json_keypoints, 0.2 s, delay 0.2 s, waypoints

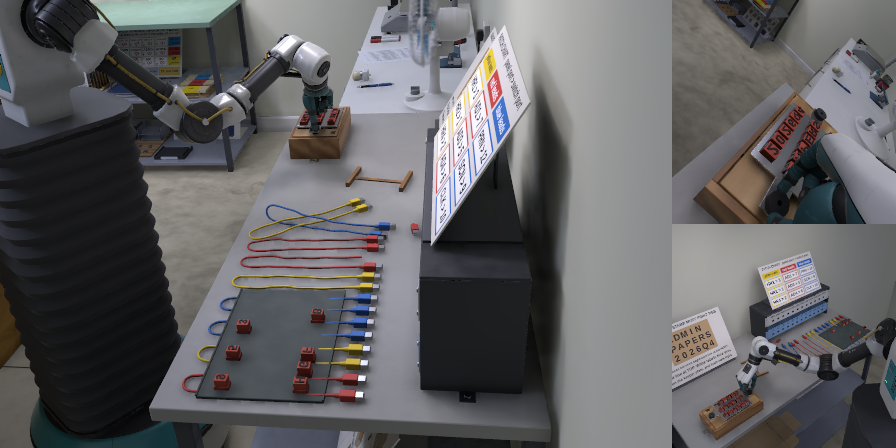R 560 -290 928, -1 0 -100, 69 72 -1, 10, tips 13 29 124, 15 64 125, 7 44 69, -10 40 60, -21 40 55. Base. Camera -581 -1591 1570, 59 65 -48, 71 -70 -7
{"arm": {"points": [560.3, -289.6, 1047.9, 549.2, -300.6, 928.0, 570.0, -279.1, 927.8], "thumb": [13.0, 29.3, 123.6], "index": [15.0, 64.2, 125.3], "middle": [6.7, 44.3, 69.0], "ring": [-9.6, 39.9, 60.4], "little": [-20.7, 39.7, 54.8]}, "base": [0.0, 0.0, 0.000]}

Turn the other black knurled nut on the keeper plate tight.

{"arm": {"points": [560.7, -291.0, 1048.8, 550.8, -294.2, 928.8, 569.8, -288.0, 928.8], "thumb": [16.1, 41.2, 120.4], "index": [17.0, 49.2, 120.5], "middle": [6.7, 44.2, 66.9], "ring": [-9.6, 39.8, 58.3], "little": [-20.7, 39.4, 53.6]}, "base": [-0.2, -0.1, 0.000]}
